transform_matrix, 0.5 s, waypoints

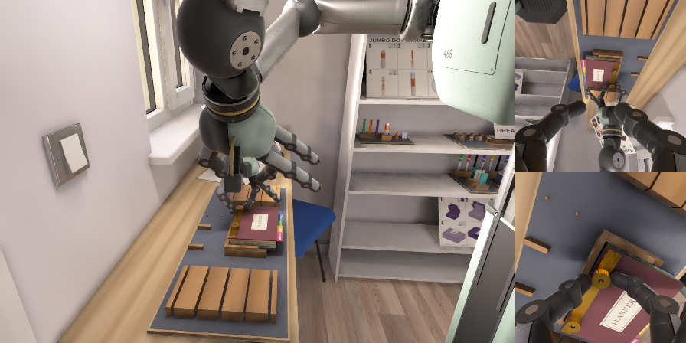R 567 -47 73, 1 1 -100, -86 -51 -1, 19, tips 0 -18 145, 23 102 130, 0 18 147, -23 99 133. L 522 214 272, -1 -57 -82, 100 -2 0, 30, tips 0 25 145, 23 -103 129, 0 -23 146, -23 -102 129. Base. Camera 473 642 455, 7 -92 -38, -100 -7 0
right matrix: 0.510 -0.860 0.006 0.567 -0.860 -0.510 0.007 -0.047 -0.003 -0.009 -1.000 0.073; gripper: 0.019; thumb: 0.000 -0.018 0.145; index: 0.023 0.102 0.130; middle: 0.000 0.018 0.147; ring: -0.023 0.099 0.133
left matrix: 0.020 1.000 -0.014 0.522 0.820 -0.024 -0.571 0.214 -0.571 0.000 -0.821 0.272; gripper: 0.030; thumb: 0.000 0.025 0.145; index: 0.023 -0.103 0.129; middle: 0.000 -0.023 0.146; ring: -0.023 -0.102 0.129
base: 0.000 0.000 0.000

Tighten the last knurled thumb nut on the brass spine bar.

right matrix: -0.428 -0.904 0.004 0.568 -0.904 0.428 0.009 -0.045 -0.010 0.000 -1.000 0.073; gripper: 0.000; thumb: 0.000 0.002 0.135; index: 0.023 0.092 0.138; middle: 0.000 -0.014 0.131; ring: -0.023 0.091 0.138
left matrix: 0.020 1.000 -0.014 0.522 0.821 -0.024 -0.571 0.214 -0.571 -0.001 -0.821 0.272
